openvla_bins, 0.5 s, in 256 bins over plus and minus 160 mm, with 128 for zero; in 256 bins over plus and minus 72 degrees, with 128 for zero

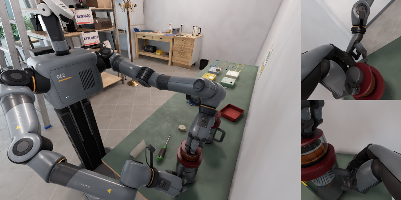R 116 317 563, 43 30 85, 79 34 -51, 9, tips 17 33 123, 25 59 124, 6 60 124, -14 43 56. L 171 179 554, 0 83 56, 50 -49 72, 36, tips 16 -19 123, 26 -73 125, 6 -71 124, -14 -42 57. Camera 686, 0 -83 -56

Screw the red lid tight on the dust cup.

128 128 128 128 128 128 0 128 128 128 128 128 128 128 128 128 128 128 128 128 127 128 128 103 111 127 128 140 129 129 118 129 128 118 129 128 129 129
